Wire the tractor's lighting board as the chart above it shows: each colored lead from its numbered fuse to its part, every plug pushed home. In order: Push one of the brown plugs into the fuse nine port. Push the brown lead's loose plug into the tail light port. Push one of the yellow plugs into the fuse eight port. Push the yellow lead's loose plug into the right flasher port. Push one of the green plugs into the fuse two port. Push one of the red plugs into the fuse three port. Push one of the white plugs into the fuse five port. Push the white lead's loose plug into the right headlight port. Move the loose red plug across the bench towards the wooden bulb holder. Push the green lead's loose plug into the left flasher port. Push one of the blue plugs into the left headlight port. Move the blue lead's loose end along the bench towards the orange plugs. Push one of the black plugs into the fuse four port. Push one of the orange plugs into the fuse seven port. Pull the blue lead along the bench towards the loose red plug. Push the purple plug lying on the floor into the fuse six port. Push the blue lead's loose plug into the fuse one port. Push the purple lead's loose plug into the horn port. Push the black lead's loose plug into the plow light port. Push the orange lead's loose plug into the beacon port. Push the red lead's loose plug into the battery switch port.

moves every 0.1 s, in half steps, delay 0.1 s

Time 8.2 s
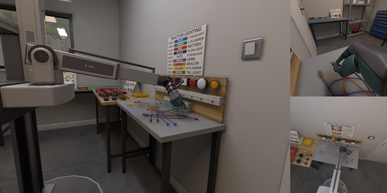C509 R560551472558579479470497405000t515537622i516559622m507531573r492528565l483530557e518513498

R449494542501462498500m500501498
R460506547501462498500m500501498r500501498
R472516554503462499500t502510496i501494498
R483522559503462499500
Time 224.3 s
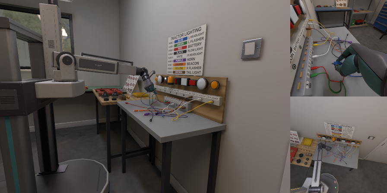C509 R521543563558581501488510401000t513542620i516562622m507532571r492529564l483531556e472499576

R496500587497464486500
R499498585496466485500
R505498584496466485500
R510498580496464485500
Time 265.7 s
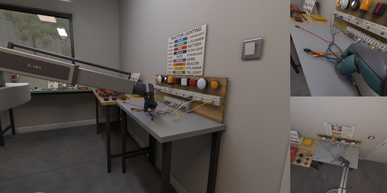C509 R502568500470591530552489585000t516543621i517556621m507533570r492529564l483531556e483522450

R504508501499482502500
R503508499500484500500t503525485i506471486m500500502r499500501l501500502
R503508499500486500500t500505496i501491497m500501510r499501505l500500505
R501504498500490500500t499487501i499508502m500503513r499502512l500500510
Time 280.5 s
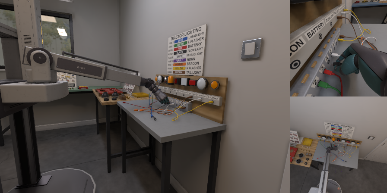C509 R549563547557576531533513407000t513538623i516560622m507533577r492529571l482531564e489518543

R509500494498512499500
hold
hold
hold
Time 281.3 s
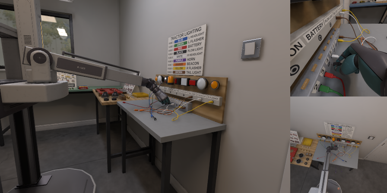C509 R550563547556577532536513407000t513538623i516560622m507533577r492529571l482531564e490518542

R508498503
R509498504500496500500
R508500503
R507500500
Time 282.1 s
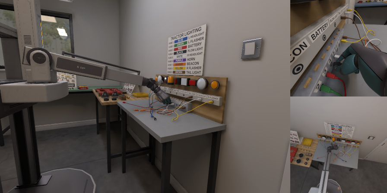C509 R552563548554577535539514409000t513538623i516560622m507533577r492529571l482531564e491518541

R504500505
R507500507i501492498m500500501r500500498l501500500
R509502508t503511496i502491498r500500497l501500499
R509502511t503512496i502490498m500500499l501500498
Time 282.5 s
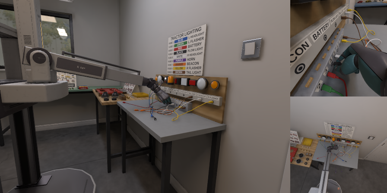C509 R553562549554577535539514409000t513539623i516561622m507534576r492530571l482531564e492518542

R508502510t503513495i502488497m500499498r500500496l501500497
R506502512m500499497r500499496l501500497
R505502511m500499497r500500496l501500497
R506502509m500499497r499500496
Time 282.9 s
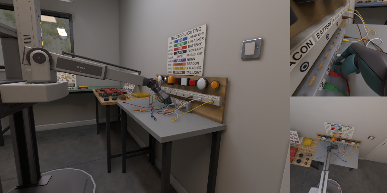C509 R553563550554577534539513409000t513540623i516561622m507533574r492529567l483531560e493518543

R508502506t503513495i502486496m500499497
R510502502t503514495i502485496m500499497l501500499
R510504500t503515494i502484495r500500498
Rt504517493i503482495
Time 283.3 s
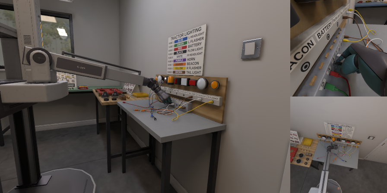C509 R553562550554577534539513409000t512540623i516561622m507533572r492529565l482531558e493518544

Rt504516493i503483495
Rt504517493i503482495
Rt504516494i502484496
Rt504515494i502486496
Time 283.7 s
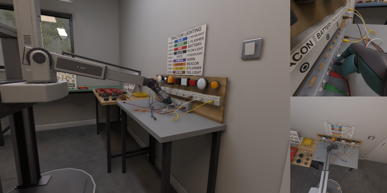C509 R554563550554577535539514409000t512539623i516560622m507533571r492529564l483530557e493518543

R505502503t504510496i502490498m500500502r499500502l500500502
R503500502t503499499i500499500m500501508r499500503l500501509
R502500501t503492499i499504500m500503513r499501510l500501508
R501500498t503491500i499505501r500501507l500502510
Rt501492500m500502507r500501506
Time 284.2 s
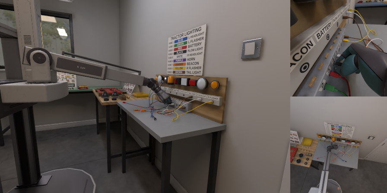C509 R554563550554577535539514409000t515535622i516563622m507534581r492530572l482531565e493518543

R501498496t500497500i500502500m500501503r499502506l501501504
R495500494m500501502r499502506l500501502
R490502493500498500500i500499500r499502506
R489502492l500500501
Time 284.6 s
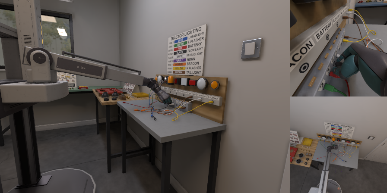C509 R553563549554577535540514409006t515530622i515566623m507536586r491532579l482532570e492518542

R489502492500498500500r500501500
R492502494r500499497
hold
Rr500499498
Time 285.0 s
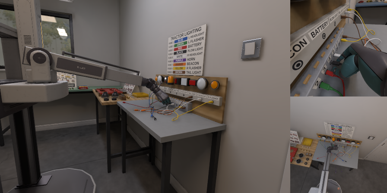C509 R551563548553577535541513410006t515530622i515565623m507536586r491532580l482532571e490518541

Rt500503500i501497500
Rt500505500i501495499
Rt500505500
Rt500505500i500501500
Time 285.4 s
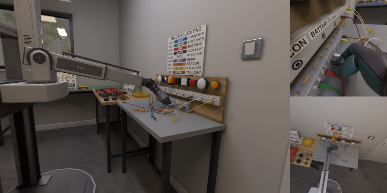C509 R551563548553577535541513410001t515533622i516562622m507536586r491532579l482532570e490518541

Rt500504500i499507501
Rt500504500i499507501
Rt501512495i501490498m500499499r500499497l501500499
Rt503525488i504472492m500498496r501499496l501499497
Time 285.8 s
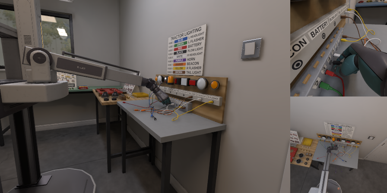C509 R551563548553577535541513410000t515537622i515567623m507536586r491532579l482532570e490518541

Rt505532481i507463485r501499496l502499496
Rt504529483i506472486m500498496r500499496l502499496
Rt498492503i499503501m500500502r500501502l500501503
Rt498494503i500503501m500500502l499500503
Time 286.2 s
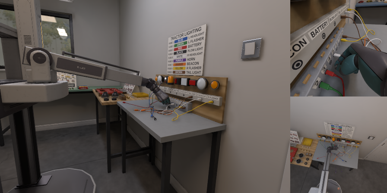C509 R551563548553577535541513410000t517545619i517554620m506536584r492530575l483531566e490518541

hold
Ri500501500m500500501l500501502
R492494494t499497500i499503501
R474482489t500493500i499506501
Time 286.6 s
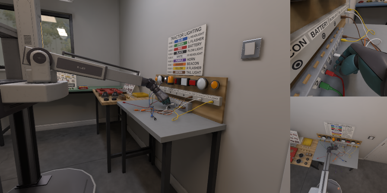C509 R551563548553577535541513410000t516539622i517557621m506536586r492532578l482531569e490518541

R458472483t499496500i499504501
R455470481t500495500i499505501
R455470481t500494500i499506501
R455472481t500493500i499506501
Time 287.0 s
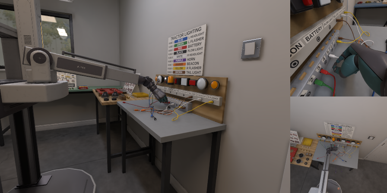C509 R542557545553577535541513410002t515533622i516563622m506536587r492532578l482532570e480513537

R455470481
R455470481i500502500
R464476485
R481488492
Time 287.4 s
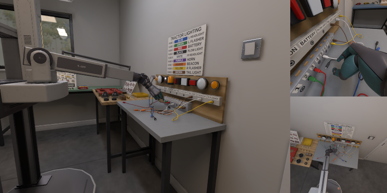C509 R532551541553577535541513410010t515527622i515568623m506536587r492532578l482532570e471507533

R497498498
hold
hold
R519512504494502498500t500504500i500496500
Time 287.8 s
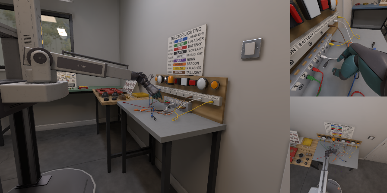C509 R531550541553577535541513410010t515527622i515568623m506536587r492532578l482532570e470507533

R539524510487504498500t500506500i501494499
R550534513485504497500
R550536513485504497500t500505500
R547538513483504496500t500504500i500502500
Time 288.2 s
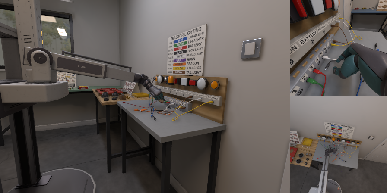C509 R537555542555578529539506408003t515532622i516562622m506536587r492532578l482532570e476512538

R542540512485504497500t500504500i499503501
R535536510491502499500t500504500
R527532507t500504500
R521526505t500504500i500498500
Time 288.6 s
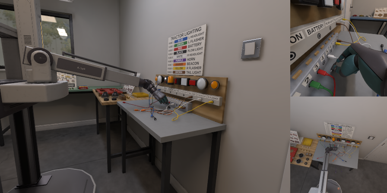C509 R546563545557580519537496407000t515537622i515565623m506536587r492532578l482532570e485521546

R517520504501500498500t500504500i501496499
R509512501t500504500i501495499
R503508499500500500500t499504500i500498500
R503510499i499503501
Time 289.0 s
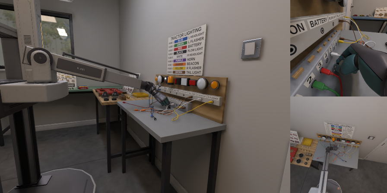C509 R549567546558579520537496407000t517541622i516561622m506537587r492532578l482532570e488525547

R503510499i499503501
R502512497i500499500
Ri501496499
Rt495502500i501495499
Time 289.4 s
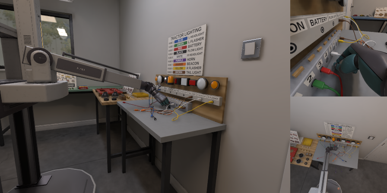C509 R549567547558579520537496407000t520545622i516563622m506537587r492532578l482532570e488526547

R504510498i500501500
Ri499506501
Rt494501501
Rt495503498i500497499r500499499
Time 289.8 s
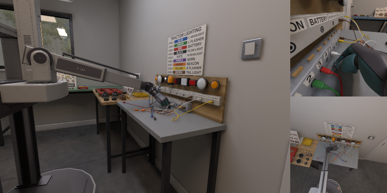C509 R549568547558579520537496407000t521547621i516563622m506537587r492532578l482532570e488526547

Rt497516491i503480495m500498496r500499496l500500498
R498508496t499527481i506467487l501499496
R491506496t501527481i506468486m500498496r500499496
R483506496t501525482i506469486m500498496r500499496l502500496
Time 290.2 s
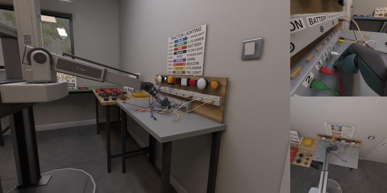C509 R549568546558579519537496407000t520552619i516560622m506536585r492531576l482532568e488526547

R479506495t500525483m500498496r500499496l502500496
R473506496t494493504i499508501m500501503r499501504l499501505
R469504496t494494503i499504501
R467500494t497508495i502489497m501500500r500500501l499501504
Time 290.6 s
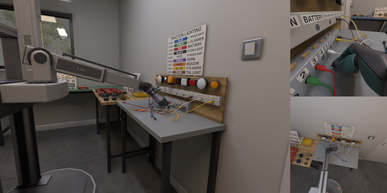C509 R545569545558579519537496407000t521552619i516560622m506535583r492530574l483531564e484526546

R466498496t501522485i505472490m501498496r500499496l501500497
R464498499t496493502i500503500m500501502r500500501l500501502
R462500503t495492503i499502500r500501502
R463500504i499503501
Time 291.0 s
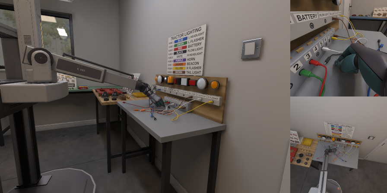C509 R537569545558579519537496407000t520551619i516560622m506535584r491531575l482532567e477526545

R465500505i499503501
R467500509i500502500
R469500510i500498500
R474500509i500498500
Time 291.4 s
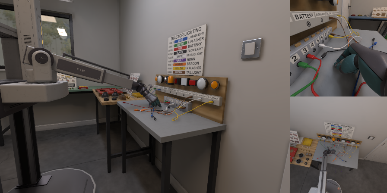C509 R529569547558579519537496407000t518546621i515564622m506535585r491532578l482533570e468526546

R480500508t497500500i500501500
R487500505t497502501i500499500
R492498504t497492501i500497500
R497488501t497485500i500499500
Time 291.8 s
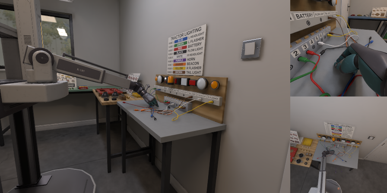C509 R524569548558579519537496407000t518547622i516563622m506536586r491532578l482533570e465526547

R500476500t497483500i499504501
R501464496t498486500i499507501
R501460491500498500500
R501474488500486500500
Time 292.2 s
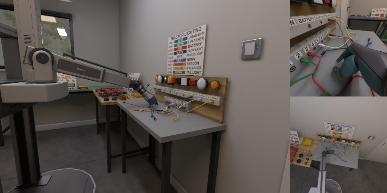C509 R524563548558579519537496407008t515529622i515567623m506536586r491532578l482533570e464520546

R501492488498472499500
R500500486499464497500
R500502486501462498500
R500502486501462498500
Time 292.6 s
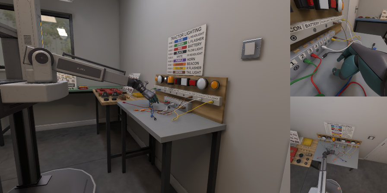C509 R524561546553579530555495417011t515527622i515568623m506536586r491532578l482533570e461519536

R500502486499462497500
R500502486499464497500
R502502487501464498500
R502502487501462498500
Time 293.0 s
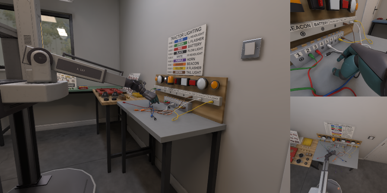C509 R523561544544579543575494434011t515527622i515568623m506536586r491532578l482533570e459520523

R502502487501462498500
R502502487498464499500
R502502487498464499500
R503502485501464498500
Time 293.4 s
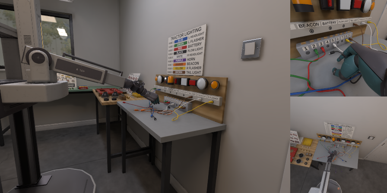C509 R523562543533579552589493454011t515527622i515568623m506536586r491532578l482533570e460520514

R503500485501464498500
R503500485498464499500
R504502488498464499500
R504502488501462498500
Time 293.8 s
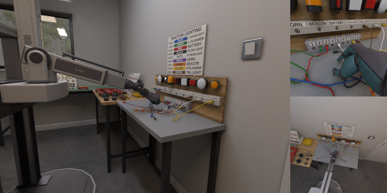C509 R523562540517579559598492482011t515527622i515568623m506536586r491532578l482533570e466521502

R504502488501462498500
R502502490500462500500
R503502492500464500500
R502500494500476500500
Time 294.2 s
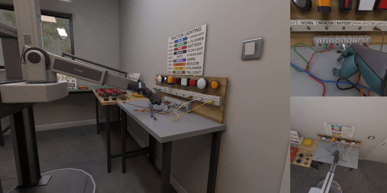C509 R523562538504579562599491506011t515527622i515568623m506536586r491532578l482533570e471521495

hold
hold
hold
R502502494500516500500t500503500i500497500
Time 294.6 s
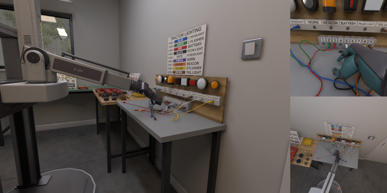C509 R523562538497579562598490517011t515527622i515568623m506536586r491532578l482533570e475521492

R502502487500532500500t500504499i500496499
R500500486499538502500t501512497i502488498m500499498r500499497l501499498
R500498486499538502500t500503500i500498500m500500501r500499500l501500500
R500498486497538501500t501508498i501494499m500499499r500499498l501500499
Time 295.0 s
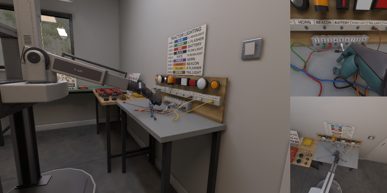C509 R523563535510579561600491495000t515534621i516560622m506536586r491531577l482532569e468521496

R501498488498538499500t502516493i503484495m500499496r500499496l501500497
R501498491498536499500t500497501i500503500m500500501r500501500l500500501
R501500488499538502500m500501502r500501501
R502500487499538502500
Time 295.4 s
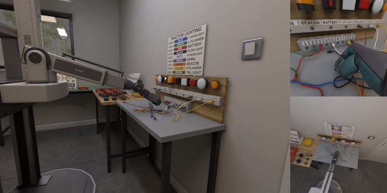C509 R524563532525580555595491469000t516539620i517557621m506535585r492531577l482532569e462520502

R504498488497538501500r500500501
R504498488497538501500
R504498488498540499500
R504500488498540499500
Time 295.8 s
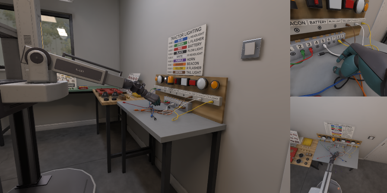C509 R525562529539580545583492444003t515532622i516564622m506536587r492532578l482532570e460520510

R504500488497538501500
R505500486497540501500
R505500489497540501500
R505500489497538501500
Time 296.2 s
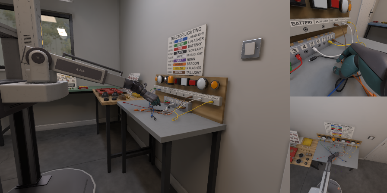C509 R525562526550581531564490423004t515532622i516564622m506536587r492532578l482532570e461520518

R505498489497538501500
R504498488499540502500
R504498488499536502500
R505500493497522501500
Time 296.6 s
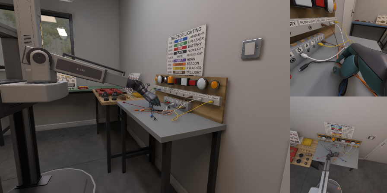C509 R526562524555581518543490410004t515532622i516564622m506536587r492532578l482532570e464520525

hold
R501500498
hold
hold
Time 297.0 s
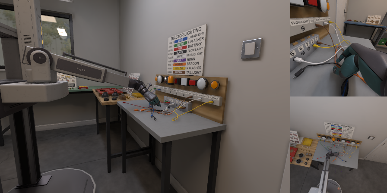C509 R526562523557582511534489407004t515532622i516564622m506536587r492532578l482532570e466520528

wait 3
R515504496
R527508492
R533512491
R529514493502498501500
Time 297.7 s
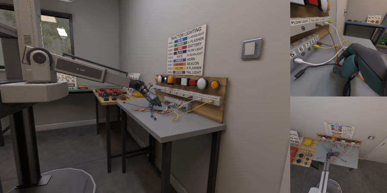C509 R530563522557582511534489407004t515532622i516564622m506536587r492532578l482532570e470522528

R526520494
R523524494500498500500t500502500i499506501
R516526494t500505500i499503501
R508526496t500505500
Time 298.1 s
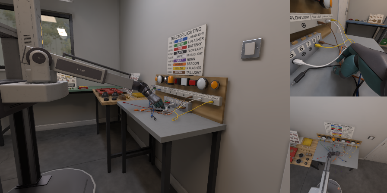C509 R535568521556582512536489407004t515533622i516567623m506536587r492532578l482532570e475526527

R504518498t500505500i500497500
R503510499t499503500i501495499
R503510499i500495499
Rt497501501i500498500
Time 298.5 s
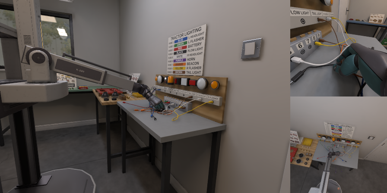C509 R536570521557582512536489407000t518539621i516563622m506536587r492532578l482532570e475527527

Rt497501501i500502501
R504506498t496501501i500502501
Rt496502501i500498500
Rt496503500i501495499
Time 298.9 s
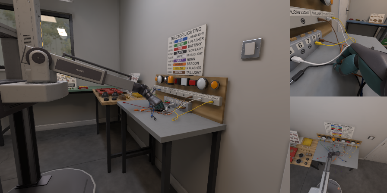C509 R535570521557582512536489407000t519542622i516564623m506536587r492532578l482532570e475527527

Rt496503500
Rt495504500i500497499
Ri499502501
Rt495504500i499503501
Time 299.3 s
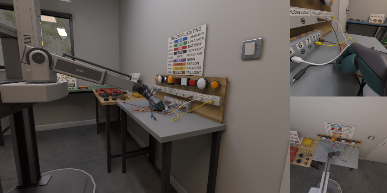C509 R536570521557582512536489407000t520544622i516561622m506537587r492532578l482532570e475527527

hold
Ri500498500
Ri500495499
R501502498i501495499
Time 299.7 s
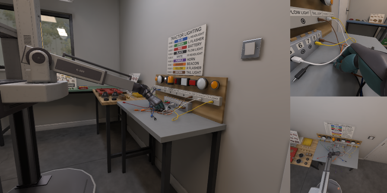C509 R536570521557582512536489407000t520546623i516564622m506537587r492532578l482532570e475527527

R499496502
R494490505i500498500
R487484508i500502500
R479482512
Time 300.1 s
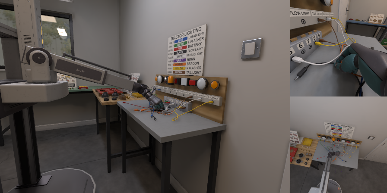C509 R535569522556582512536489407000t518545623i516561622m506537587r492532578l482532570e474526527

R474484516i500498500
R469486520i500495499
R464488524
R460490523i501495499
